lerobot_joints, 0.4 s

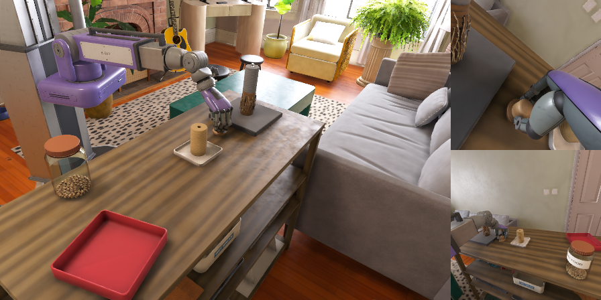R joints 18 96 83 -8 -59 12, 682 -224 29, 0 0 -100, 88 -47 0, 26, tips 14 25 122, 21 66 123, 4 66 123, -13 60 120, -27 61 108. Torso joints 414. Base. Camera 841 -1162 568, -12 82 -56, 98 19 7
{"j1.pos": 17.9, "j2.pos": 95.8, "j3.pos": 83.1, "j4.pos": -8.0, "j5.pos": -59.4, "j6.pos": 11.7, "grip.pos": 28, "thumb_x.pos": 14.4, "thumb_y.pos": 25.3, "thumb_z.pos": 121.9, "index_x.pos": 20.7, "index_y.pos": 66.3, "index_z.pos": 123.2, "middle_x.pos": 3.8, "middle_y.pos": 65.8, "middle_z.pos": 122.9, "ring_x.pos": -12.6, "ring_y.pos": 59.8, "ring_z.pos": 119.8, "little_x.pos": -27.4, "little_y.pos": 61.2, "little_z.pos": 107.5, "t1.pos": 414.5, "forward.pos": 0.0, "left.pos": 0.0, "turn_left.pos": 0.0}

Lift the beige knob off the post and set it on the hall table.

{"j1.pos": 17.8, "j2.pos": 95.6, "j3.pos": 82.6, "j4.pos": -8.3, "j5.pos": -59.2, "j6.pos": 12.3, "grip.pos": 12, "thumb_x.pos": 16.5, "thumb_y.pos": 41.0, "thumb_z.pos": 117.0, "index_x.pos": 20.1, "index_y.pos": 52.5, "index_z.pos": 120.1, "middle_x.pos": 4.3, "middle_y.pos": 62.0, "middle_z.pos": 121.3, "ring_x.pos": -12.6, "ring_y.pos": 60.2, "ring_z.pos": 119.8, "little_x.pos": -27.4, "little_y.pos": 62.0, "little_z.pos": 107.5, "t1.pos": 414.4, "forward.pos": 0.1, "left.pos": 0.0, "turn_left.pos": 0.0}
